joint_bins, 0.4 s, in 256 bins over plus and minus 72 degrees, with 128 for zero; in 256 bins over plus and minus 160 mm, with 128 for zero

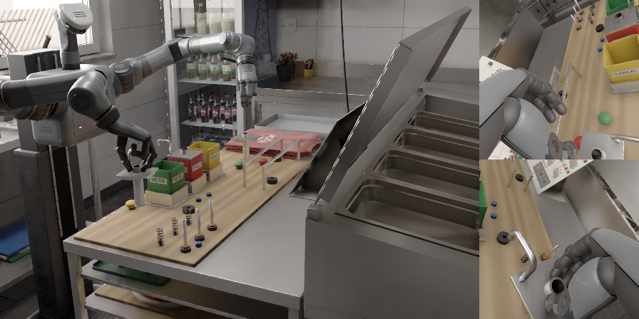R joints 61 95 -50 95 119 -64 -29, 586 -387 216, 1 0 -100, 72 69 1, 18, tips 16 29 123, 25 64 124, 6 63 124, -13 42 57. L joints 78 95 -62 101 125 -67 -31, 565 315 244, -1 0 -100, -57 82 1, 36, tips 17 -20 123, 26 -73 124, 6 -73 125, -13 -40 67. Torso joints 631. Base. Camera 1389 -1451 649, -41 86 -31, 90 43 -2

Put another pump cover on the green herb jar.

140 120 131 120 138 106 109 8 128 128 128 128 128 128 128 128 128 128 128 128 134 129 121 128 129 129 127 96 128 128 128 128 128 128 128 128 128 128 128 128 128 128 128 128
